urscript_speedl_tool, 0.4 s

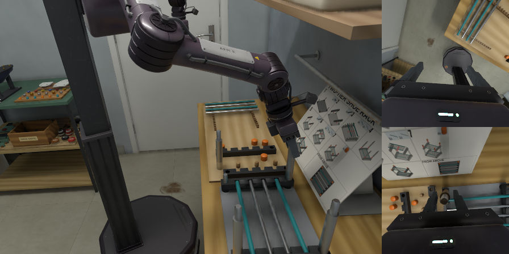R 266 476 662, 35 94 0, 0 0 -100, 39. L -69 300 1337, 0 100 0, 39 0 -92, 110. Base. Camera 634, -4 49 87, 100 8 0

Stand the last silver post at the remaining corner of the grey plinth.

speedl(in_tool([-0.015, 0.003, -0.053, 0.05, -0.04, -0.05]), a=5) # right
rq_move(164) # right
speedl(in_tool([0.000, 0.000, 0.000, 0.00, 0.00, 0.00]), a=5) # left
rq_move(0) # left
set_base([0.000, 0.000, 0.000])
